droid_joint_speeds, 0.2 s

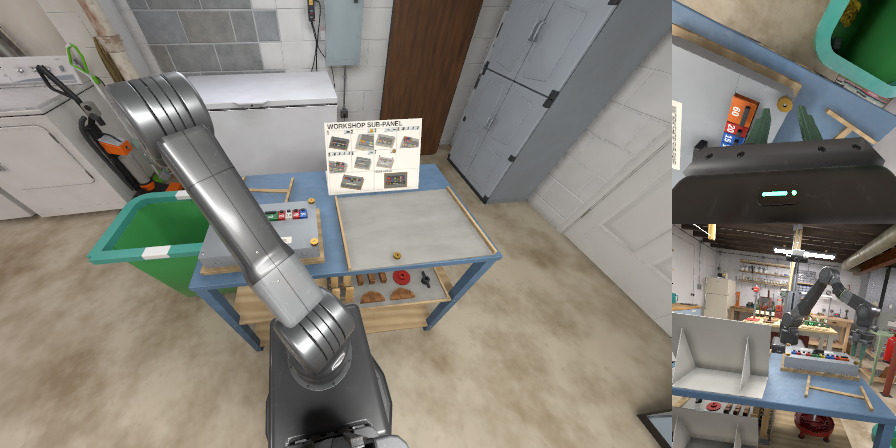R joints -37 49 63 0 68 101, 587 312 125, 0 0 -100, 90 44 0, 38. Torso joints 457. Camera -90 -12 667, 66 -12 -74, -18 -98 0

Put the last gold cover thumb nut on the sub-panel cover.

[0.08, -0.23, 0.26, 0.00, -0.03, -0.25, 0.65, 0.000]
